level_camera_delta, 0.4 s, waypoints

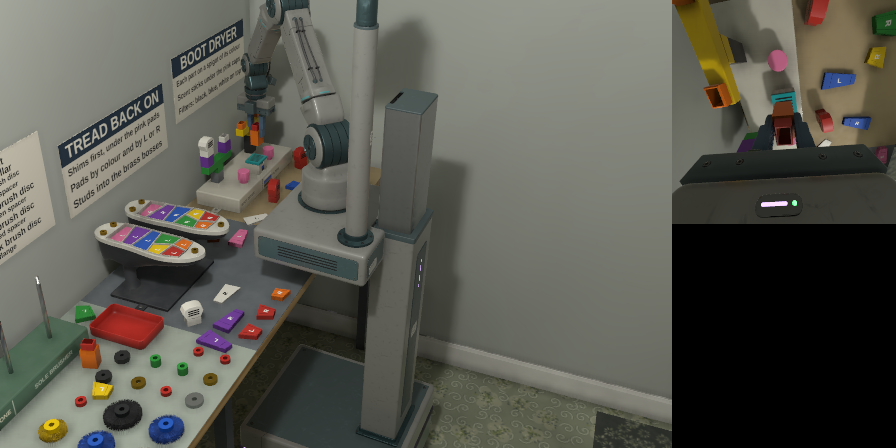R -222 995 2174, 0 100 -1, 91 0 -41, 26. Base. Camera 1174, 2 52 85, 100 -3 0

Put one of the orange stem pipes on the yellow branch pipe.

R500431642501493501474 B500500500
